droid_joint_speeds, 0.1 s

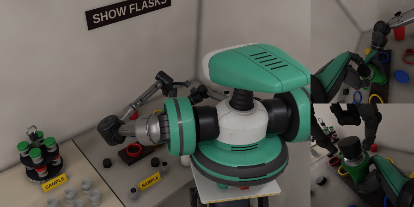R joints 52 -1 -52 41 93 -62 -20, 483 145 95, -56 46 -70, 64 77 -1, 52, tips 15 12 125, 24 78 125, 6 80 125, -10 43 56, -22 42 51. L joints 47 51 -48 117 48 -74 34, 480 147 215, 0 0 -100, -94 33 0, 54, tips 15 -12 124, 24 -81 125, 6 -81 125, -10 -40 64, -22 -39 57. Torso joints 385. Base. Camera -726 345 1116, 80 -7 -60, -12 -99 -3

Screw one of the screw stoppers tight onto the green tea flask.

[0.00, 0.00, 0.00, 0.01, -0.01, 0.01, 0.01, 0.61, 0.000, 0.000, 0.000, 0.000, 0.000, 0.000, 0.000, 0.000, 0.000, 0.000, 0.000, 0.000, 0.000, 0.000, 0.000, 0.07, -0.56, -0.14, -0.06, -0.93, -1.31, 1.72, 0.54, 0.000, -0.010, 0.000, 0.000, 0.012, 0.000, 0.000, 0.010, 0.000, 0.000, 0.000, 0.000, 0.000, 0.000, 0.000, 0.000, 0.000, 0.000, 0.00]
